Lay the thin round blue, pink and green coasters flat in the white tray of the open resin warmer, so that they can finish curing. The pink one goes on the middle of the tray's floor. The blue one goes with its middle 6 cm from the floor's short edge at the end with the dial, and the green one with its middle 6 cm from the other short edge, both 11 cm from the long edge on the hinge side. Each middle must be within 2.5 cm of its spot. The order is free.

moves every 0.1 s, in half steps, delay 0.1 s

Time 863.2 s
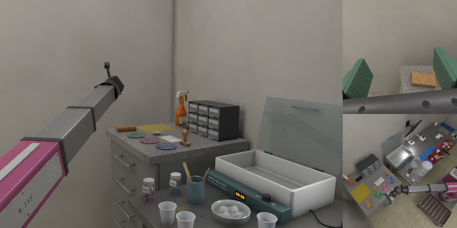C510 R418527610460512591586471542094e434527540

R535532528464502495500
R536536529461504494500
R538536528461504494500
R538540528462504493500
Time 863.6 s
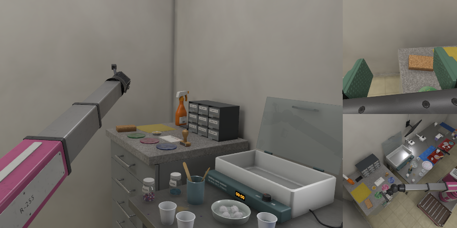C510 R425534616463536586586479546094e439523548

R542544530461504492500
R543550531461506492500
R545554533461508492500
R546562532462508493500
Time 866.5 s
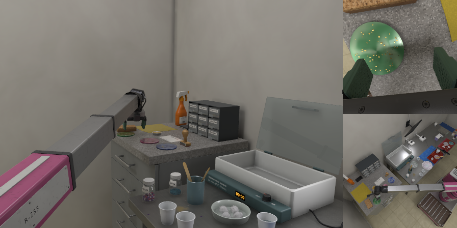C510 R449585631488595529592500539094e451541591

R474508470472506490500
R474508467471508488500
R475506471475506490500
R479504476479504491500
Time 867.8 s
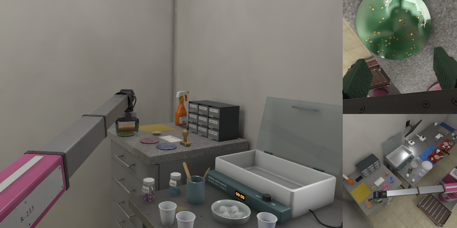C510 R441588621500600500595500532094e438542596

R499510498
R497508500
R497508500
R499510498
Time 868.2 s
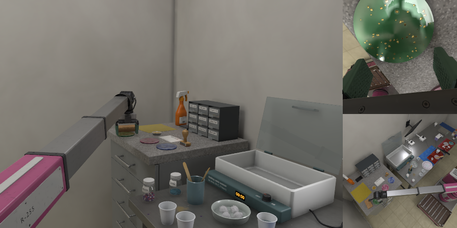C510 R441590621500600500595500532094e438544596

R499510498
R499510498
R497508500
R497508500
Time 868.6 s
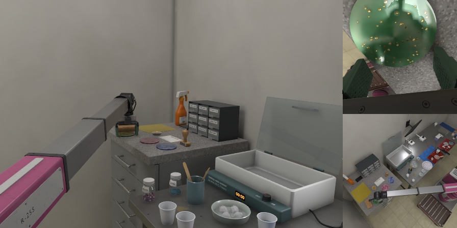C510 R441593621500600500595500532094e438546596

R499508498
R499508498
R499508498
R499496498
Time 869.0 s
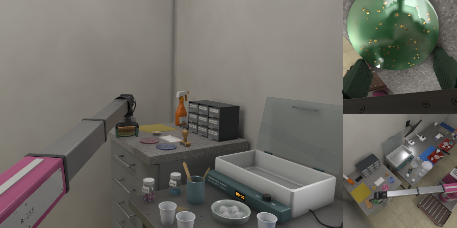C510 R441594621500600500595500532094e438548596

hold
hold
hold
hold
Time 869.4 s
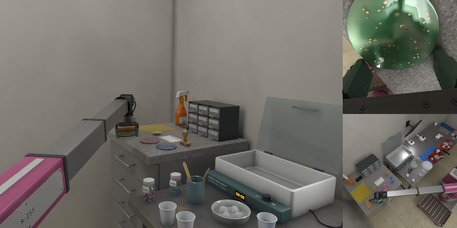C510 R441594621500600500595500532094e438548595

hold
R498498504
R497498505
R495496507
R495496507500500500487
hold
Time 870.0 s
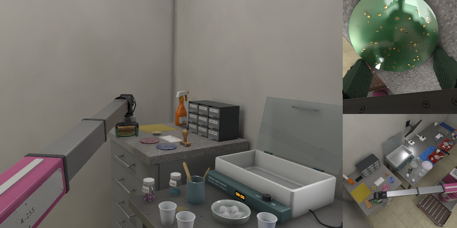C510 R441594622500600500595500532094e438548596

hold
R499498498
R499496498
R499488498
R499476498
R499458498
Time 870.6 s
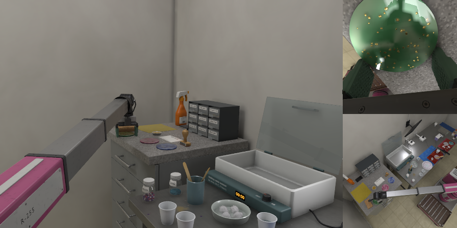C510 R441594622500600500595500532090e438547597

R497448500
R497458500
hold
R499494498
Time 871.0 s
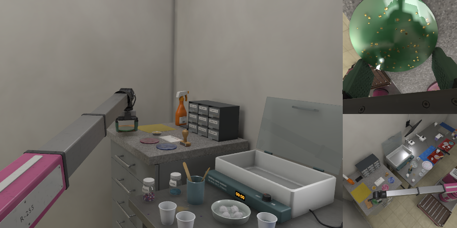C510 R441586622500600500595500532090e438540597

hold
hold
R502476496
R508454488
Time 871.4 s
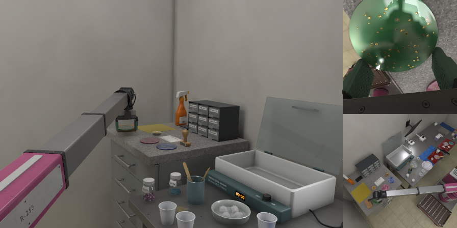C510 R441585622500600500595500532090e438540597

R528442462
R550450435
R567464415
R571480411
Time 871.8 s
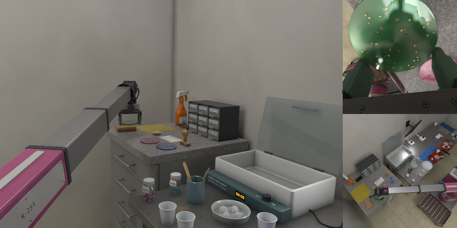C510 R448575613500600500595500532090e443531590

R572492409
R574494409
R572496409
R573496410
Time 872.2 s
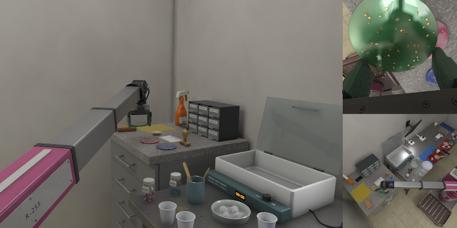C510 R463574595500600500595500532090e456530573

R573498410
R577498412
R578498413500502500500
R581500416500506500500
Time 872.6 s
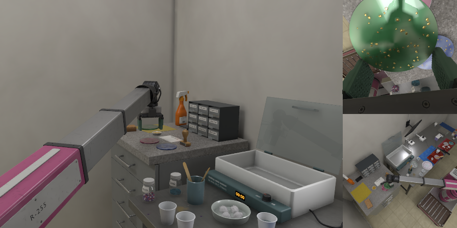C510 R478574577500600500595500532090e470530555

R585502421499508498500
R587502427499510498500
R591502431500512500500
R594504434502512499500
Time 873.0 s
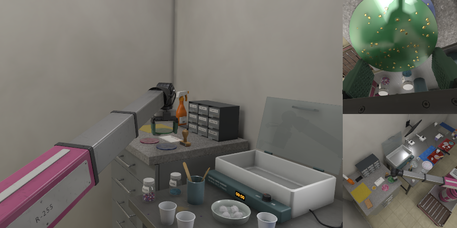C510 R496575561500600500597500526090e485531540

R596506440502514499500
R600508445499518498500
R604508452499522498500
R605510456500522500500
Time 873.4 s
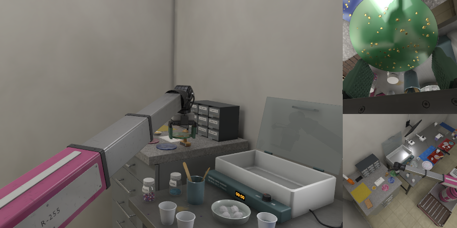C510 R516577549500600500599500515090e503533528

R608510462500524500500
R609512466500526500500
R611512472499528498500
R611512475500528497500
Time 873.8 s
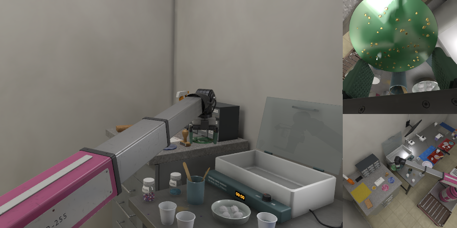C510 R538580542499600500600501498090e523535521

R611512478502528499500
R611514478500530500500
R612514477500530500500
R608518478499528498500
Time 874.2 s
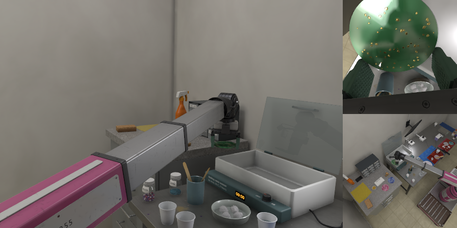C510 R561584537499600500597501477090e544538517

R596536480502526499500
R579560484500522500500
R545582490
R517594496499504498500
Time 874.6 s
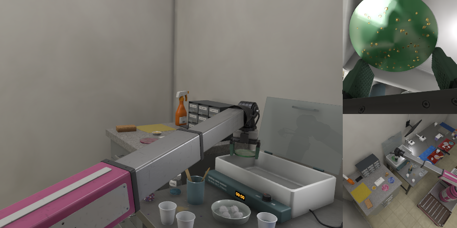C510 R580594533499600500592501461090e562545514

R500582500
R497562500
R496538501
R497524500
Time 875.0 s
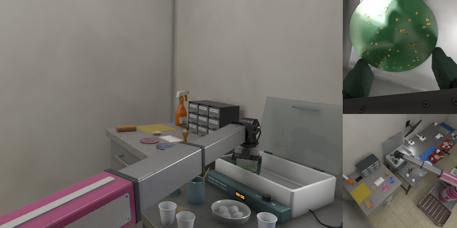C510 R581609533500600500592500461090e564561514

R498508501
hold
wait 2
R497496500
R497500500
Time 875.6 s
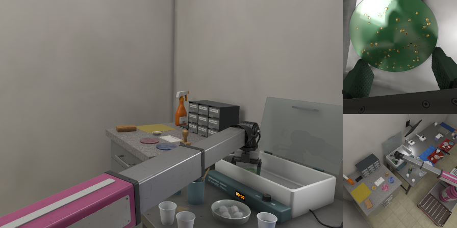C510 R581612533500600500592500461090e564564514

R497506500
R499508498
R499510498
R500508500
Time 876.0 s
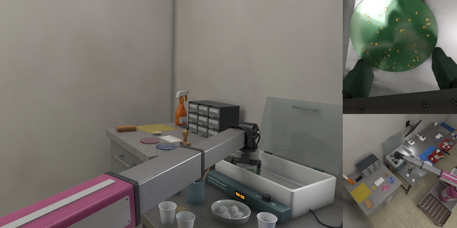C510 R581613533500600500592500461090e564565514

R498510501
R498508501
R497496500
hold
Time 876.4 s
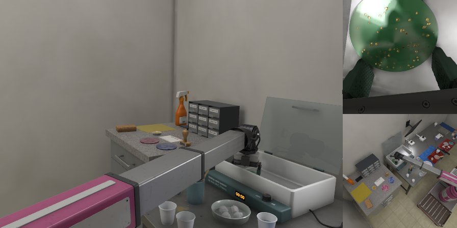C510 R581615533500600500592500461090e564567514

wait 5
R497496500500500500510
hold
hold
hold
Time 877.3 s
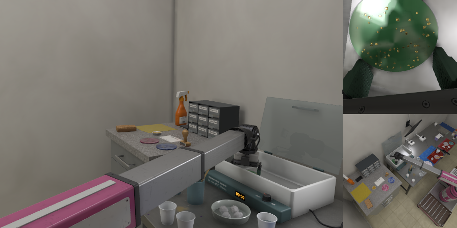C510 R581615533500600500592500461094e564567514

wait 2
R500472500502498499500
R500444500503496497500
R497410500506496498500
R491392502506494498500
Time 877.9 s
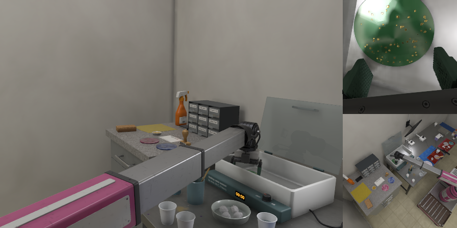C510 R581610533501600501592500462094e564563513

R474386504506492498500
R451394508506492498500
R420426511
R396458514503498500500
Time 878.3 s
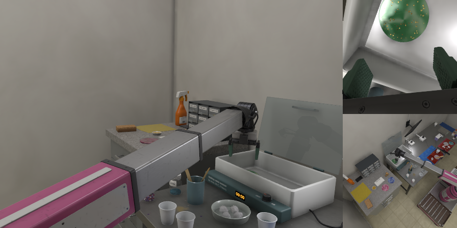C510 R576589534502600505594500466094e559544512

R381482516502498499500
R378490516502498499500
R377494520502498499500
R378494521503498500500
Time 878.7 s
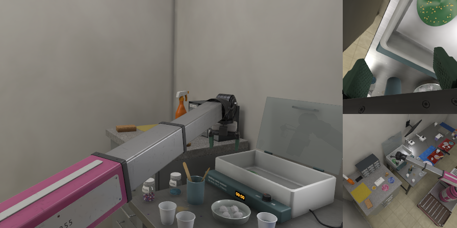C510 R554584537503600506595499468094e538539513

R382492529503496500500
R384492537504496499500
R389492549504494499500
R394492558507492499500
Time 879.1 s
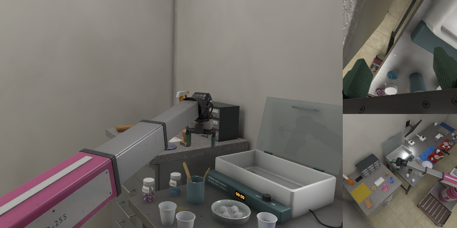C510 R531583543503600508595500470094e516538517

R399492570509490498500
R403492577509490498500
R409492584510490499500
R417492591510490499500
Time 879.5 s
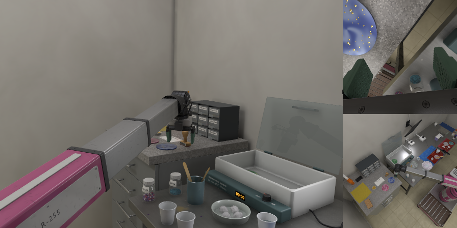C510 R513582554504599513597499475094e498538527

R424492595511488498500
R428492600511486498500
R431492603513486499500
R432494604513488499500
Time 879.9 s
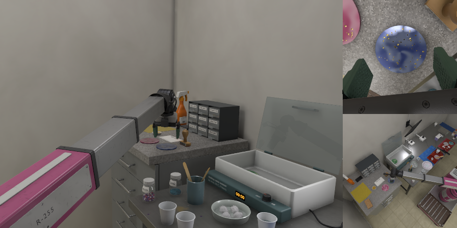C510 R495581576504598521599500484094e484537542

R432496604513488499500
R436500601513488499500
R441512591513488499500
R452526573510490499500
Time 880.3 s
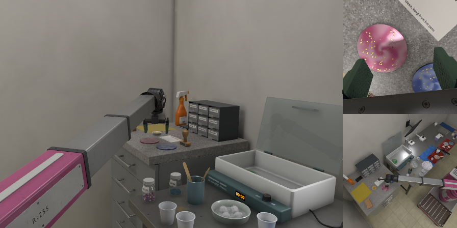C510 R482581597502596529600500492094e473538558

R467534547507494499500
R484532522
R495520504
hold
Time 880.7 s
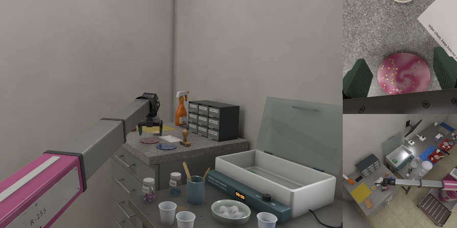C510 R475587608501594534600500497094e468544566

hold
hold
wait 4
R500500500
R498504501
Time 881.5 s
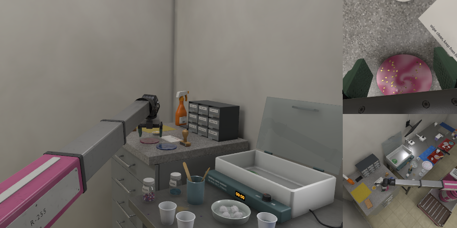C510 R475588608501594534600500497094e468545566

R498508501
R497508503
R497508500
R497506500
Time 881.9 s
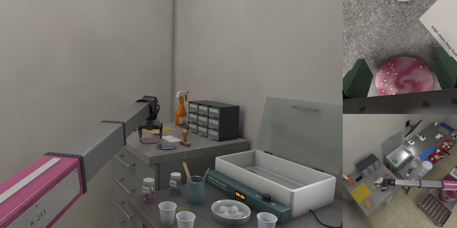C510 R475591608501594534600500497094e468547567

R499508498
R498508501
R497508500
R497508500
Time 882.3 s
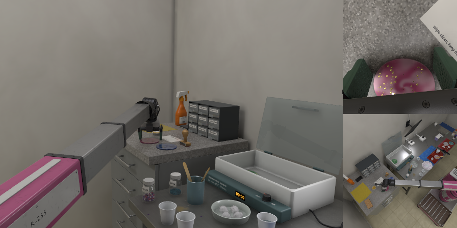C510 R475593608501594534600500497094e468549567

R499496498
hold
hold
hold
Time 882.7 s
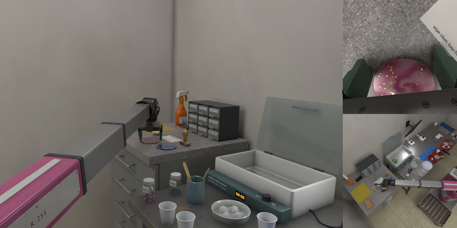C510 R475592608501594534600500497094e468549567

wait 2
R497498497
R498496494
R498496491
R498496491500498500487
hold
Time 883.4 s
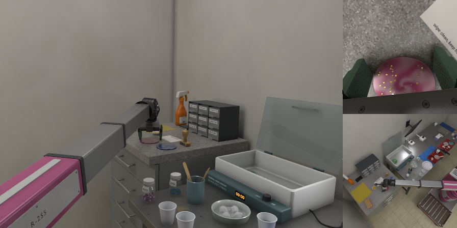C510 R475593607501594534600500497094e468549566

R499498498500500500500
hold
R499496498
R499488498
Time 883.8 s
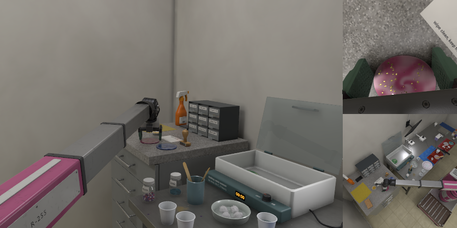C510 R475593607501594534600500497090e468549565

R499476498
R497456500
R497446500
R497458500
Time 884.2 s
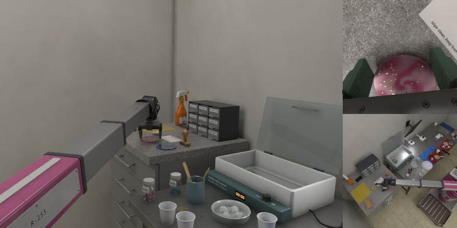C510 R475589607501594535600500497090e468546565

hold
hold
hold
hold
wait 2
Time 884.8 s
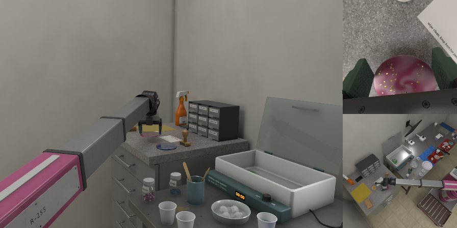C510 R475584607501594534600500497090e468541565

hold
R503474497
R509450492500498500500
R533430477500496500500
R555426460500494500500
R576434447500492500500
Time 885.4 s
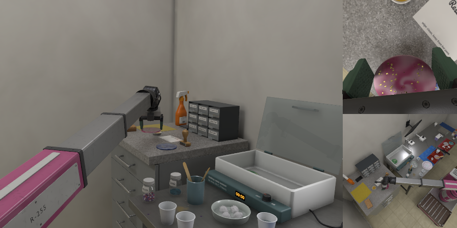C510 R477576605500594534600500499090e470534564

R582446442500492500500
R591460440500492500500
R594468437499490498500
R592474435499490498500
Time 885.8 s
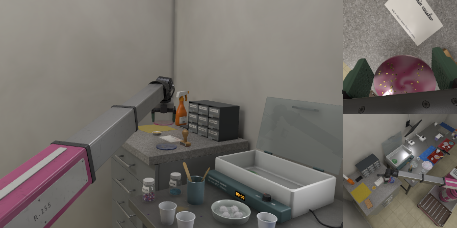C510 R494566594498594535600500504090e486525553

R594478434500490500500
R595482436500492500500
R595486436500492500500
R595492436499492498500
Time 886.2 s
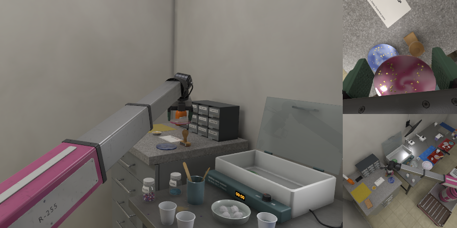C510 R514561581496594534599500511090e505521541

R597496434499492498500
R597500434500492500500
R595504436500494500500
R595510436500494500500
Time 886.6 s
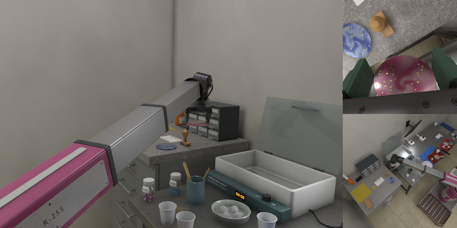C510 R533561567494594534599500517090e524521529

R595516436499494498500
R595520436
R592524438500496500500
R592528438500496500500
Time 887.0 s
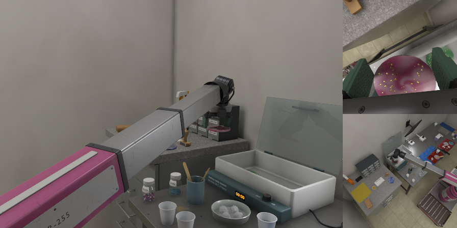C510 R553565554493594533598500521090e542524518

R592530438
R591532437500498497500
R589534438500496497500
R592536438
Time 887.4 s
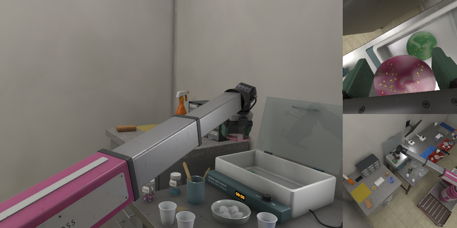C510 R572571542492594534597500523090e559530506

R589538441500498500500
R576556450500498500500
R560578459
R542598472
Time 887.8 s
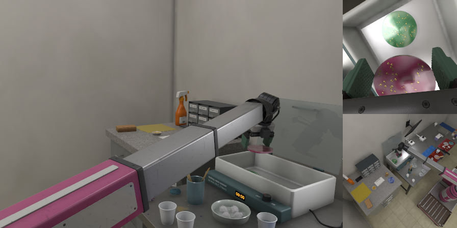C510 R590581530491594534597500525090e576538496

R525604480
R512600489
R506584495
R502560499
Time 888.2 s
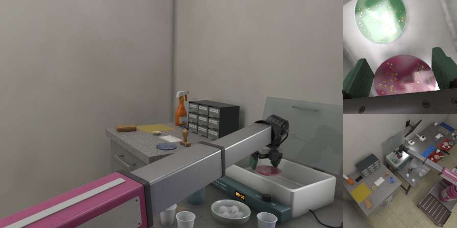C510 R596602525491594534597500525090e581557492

R500540500
R497522500
R497514500
R497508500
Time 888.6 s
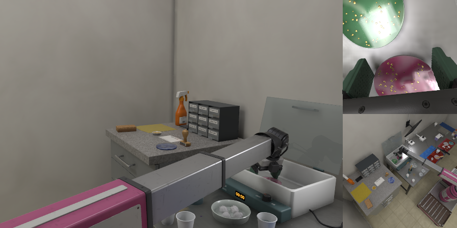C510 R597611525491594534597500525090e582567491

R500504500500498500510
R500500500
hold
hold
